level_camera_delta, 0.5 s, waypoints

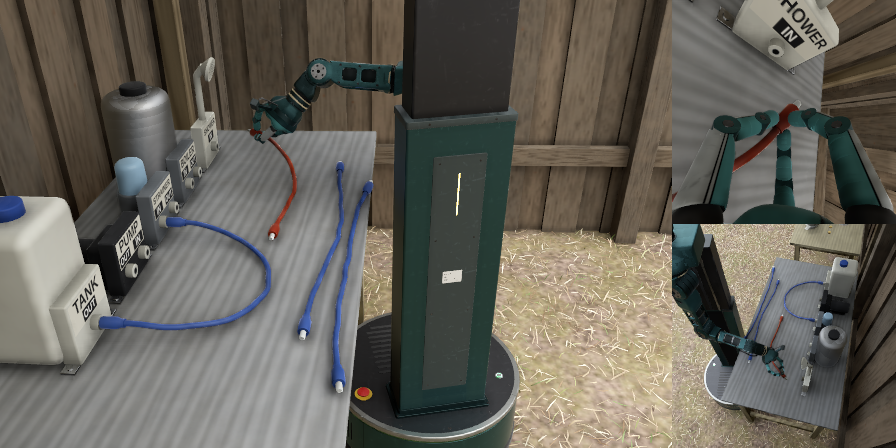R -215 609 1577, -63 61 49, 32 -37 87, 15, tips 0 -16 151, 13 7 151, -15 8 151. Base. Camera 686, -1 49 87, 100 3 0

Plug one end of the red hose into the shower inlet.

R488501493503458503485t500508497i500499500m509491495 B500500500
